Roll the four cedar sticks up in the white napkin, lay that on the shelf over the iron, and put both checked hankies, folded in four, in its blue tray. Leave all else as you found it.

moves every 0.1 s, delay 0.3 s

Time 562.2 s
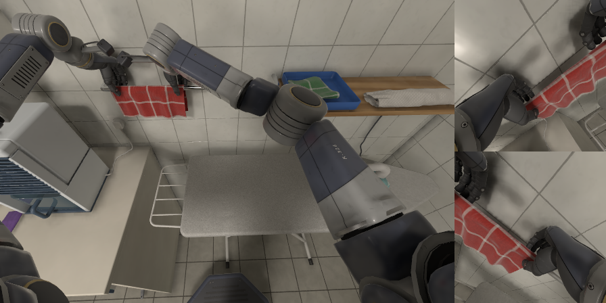C550 R457582390497598519485480597023t515529625i521568625m504567625r487568621l473569609e532553318 L409582389500600505494505400023t515472624i521434625m504434626r488433622l472430610e390552286

Rt500506499i500496500m500495500r500495500l500495500 Lt500495500i500505500m500506500r500505500l500506500
Rt500507499i500495500m500495500r500495500l500495500 Lt500494500i500506500m500506500r500505500l501506500
Rt500502500i500495500m500494500r501495500l500495500 Lt500497499i500507499m500508499r500505500l501506500
Rt500502499i500494500m500494499r501494500l500495500 Li500508499m500509498r500505500l500506500
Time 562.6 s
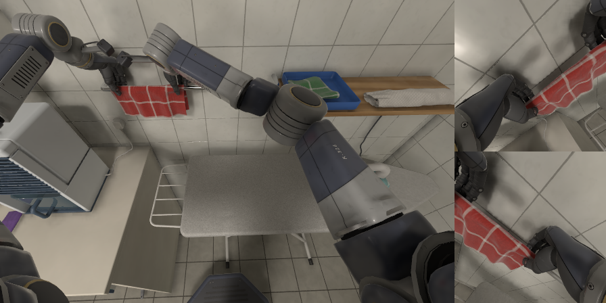C550 R457582390497598519485480597015t515532625i521563625m504561625r487561621l473563609e532554319 L409582389500600505494505400014t515469625i521440626m504441626r488440622l472438610e390552286

Ri500493500m500493499r501494499l500494500 Lt500492498i500505498m501504497r500509499l500507500
Ri500492499m500492499r500493499l500494500 Lt501486497i499506498m501504497
Ri500491499r500493499l500494500 Lt501481496i499508497m501505497r500506498
Ri500494498m500496498r500498499 Lt501480495
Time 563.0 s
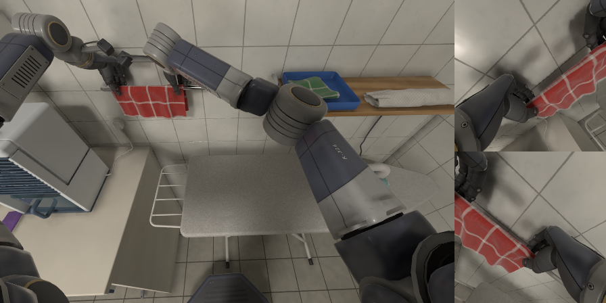C550 R457582390497598519485480597013t515531626i521560626m504558627r487557622l473556609e532553318 L409582389500600505494505400013t515471626i521443627m503445627r488444622l472445610e390552286

Rt500511498i499492497m500495497r501496498
R501500495t501516496i499488496m500493496r501495498 Li499509497
Rt501519495i499487496m500493497r501497499
Rt501519495m501492497r501497499
